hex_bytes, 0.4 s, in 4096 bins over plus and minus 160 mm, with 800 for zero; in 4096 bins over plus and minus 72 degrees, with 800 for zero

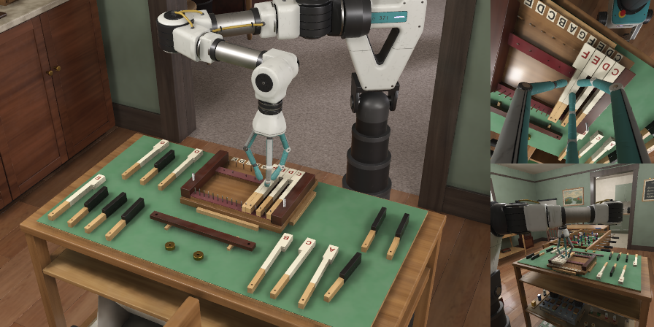R 29 999 1464, -5 100 -1, 88 4 -48, 25, tips 0 -19 199, 16 9 199, -17 10 200. Base. Camera 1072, -1 54 84, 100 3 0

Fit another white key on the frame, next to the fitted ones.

8057FB76D800800800D6480080080080080080080A7FF801800800800
